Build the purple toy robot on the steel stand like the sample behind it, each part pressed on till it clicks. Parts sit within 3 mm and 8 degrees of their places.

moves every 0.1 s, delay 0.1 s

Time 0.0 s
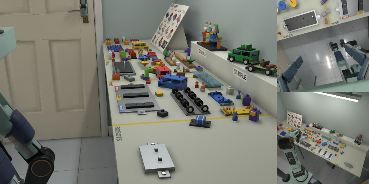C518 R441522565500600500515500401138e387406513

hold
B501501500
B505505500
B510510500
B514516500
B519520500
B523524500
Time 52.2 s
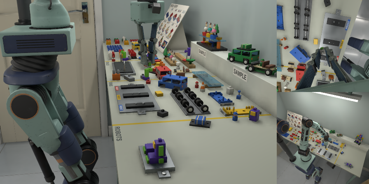C518 R503553500500600502416501446018e461412529

R502498435499509500500
R501498435499510500500
R501499435499510500500
R502498434499509500500
R502498436499509500500
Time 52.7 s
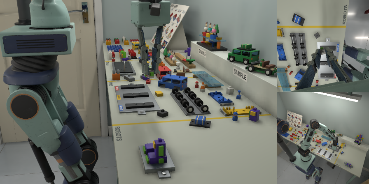C518 R505552464500600502407500462018e472419514

R502498434499509499500
R502498434499508499500
R501498435499508500500
R502498436499507500500
R502499434499505499500
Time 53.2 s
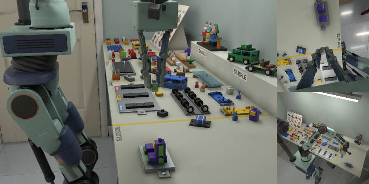C518 R506551428500600502403500478018e480431494

R502502436499504499500
R502512442499503499500
R502523452498502499500
R501527471e503531477
R501524489
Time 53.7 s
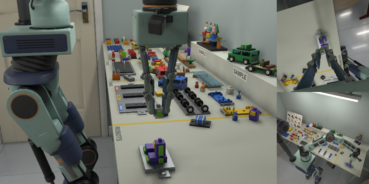C518 R507556395500600502401500485018e481451471

R502514499
R501504501500500500500
hold
R500500500
hold
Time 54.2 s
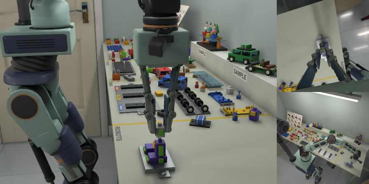C518 R507562393500600501401501486018e482457468

R500502500
R500503500
R500504500
R500505500
R500504500
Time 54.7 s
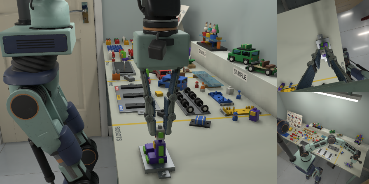C518 R507564393500600501401500486018e482457468

hold
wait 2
R500501500
R500504500
R500506500
R500506500
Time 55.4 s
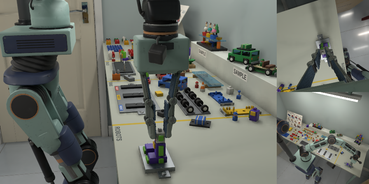C518 R508565393500600501401501486018e482458467

R500508500
R500510500
hold
hold
R500505500
R500502500500499500510
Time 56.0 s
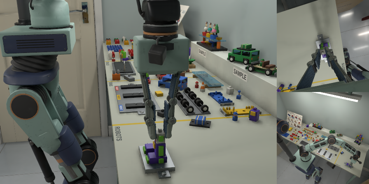C518 R508565393500600501401501486018e482459467

R500501500
hold
hold
R500497501
R500484501
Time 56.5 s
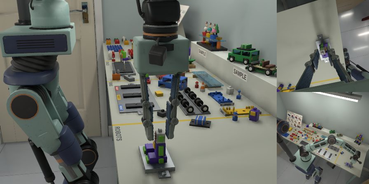C518 R507566393500600501401501485028e482458467

R503471502500500500505
R514464510499498500500
R527467521499495500500
R539482531498491500500
R547496538497488500500
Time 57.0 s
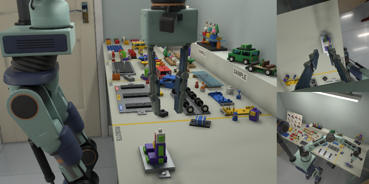C518 R513552397501600500402501481033e483450474

R548505539497486500500
R551506540497485499500e517501529
R550506541497485498500e517503528
R550506540497485498500
R550507540498485498500
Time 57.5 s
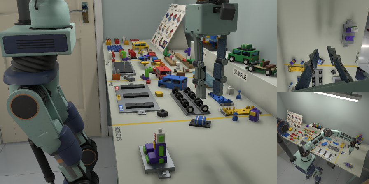C518 R539552419503600494410500457033e491449489

R549507539498485498500
R549507539497485498500
R549509540497486498500
R543519535498489498500
R535529527499492498500
